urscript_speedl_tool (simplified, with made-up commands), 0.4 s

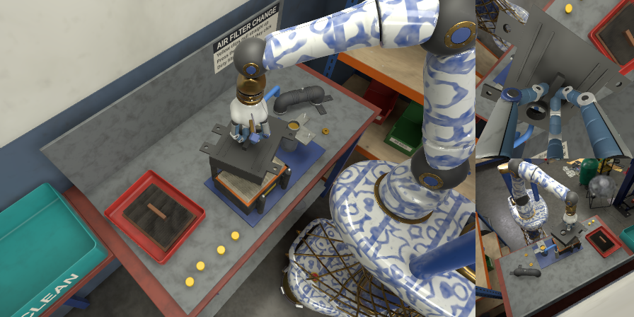R 30 625 462, -1 100 -1, -92 0 40, 7, tips 0 -18 146, 4 5 145, -7 6 143. Base. Camera 1725, 1 85 53, 100 -1 0

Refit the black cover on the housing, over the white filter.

speedl(in_tool([-0.004, -0.013, 0.203, 0.01, 0.00, 0.59]), a=5)
rq_move(236)
set_thumb([0.000, 0.000, 0.000])
set_index([0.000, 0.000, 0.000])
set_middle([0.000, 0.000, 0.000])
set_base([0.000, 0.000, 0.000])
